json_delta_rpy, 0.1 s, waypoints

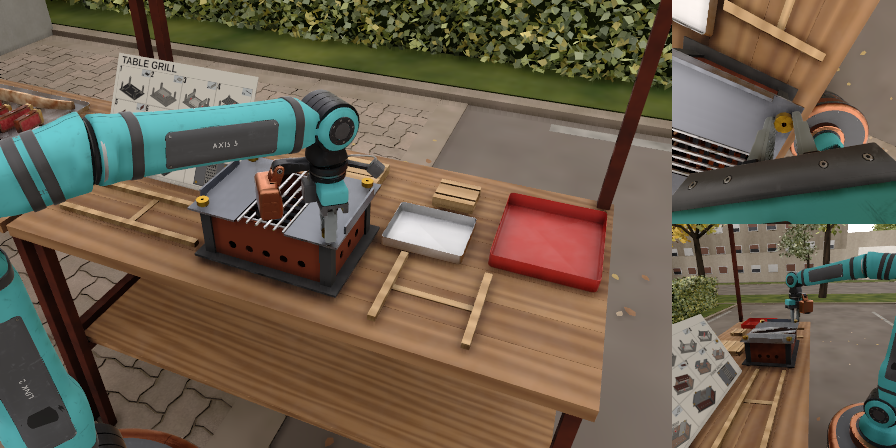R 554 -148 153, 0 0 -100, -59 -81 0, 25. Base. Camera -106 -711 796, 62 52 -59, 64 -77 0

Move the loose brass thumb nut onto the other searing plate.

{"arm": {"position": {"x": -0.5, "y": 0.7, "z": 4.8}, "rotation": {"roll": 0.0, "pitch": 0.1, "yaw": 7.1}, "grip": 0.00}, "base": {"forward": 0.3, "left": 0.0, "turn_left": 0.0}}
